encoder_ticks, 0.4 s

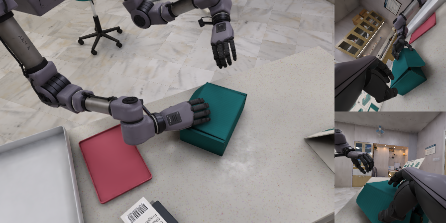R joints 11 1 91 70 -59 -33, 555 -63 844, 12 77 -63, 79 31 53, 75, tips 15 2 124, 24 89 125, 5 94 125, -15 98 121, -38 96 106. L joints 23 6 96 59 -82 -75, 590 143 895, 42 -29 -86, -12 92 -37, 22, tips 15 -28 124, 22 -65 125, 5 -65 125, -12 -66 121, -32 -67 109. Torso joints 430. Base. Camera 775 -589 1487, -34 56 -75, 89 45 -6
2178,2063,3088,2849,1375,1677,75,15,2,124,24,89,125,5,94,125,-15,98,121,-38,96,106,2307,2120,3146,2715,1113,1200,22,15,-28,124,22,-65,125,5,-65,125,-12,-66,121,-32,-67,109,430,0,0,2048

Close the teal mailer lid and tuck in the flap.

2167,2070,3063,2902,1399,1592,65,16,11,124,24,85,125,5,91,125,-15,95,122,-40,101,103,2306,2120,3147,2715,1113,1200,22,15,-28,124,22,-65,125,5,-65,125,-13,-65,121,-33,-67,109,430,0,0,2048
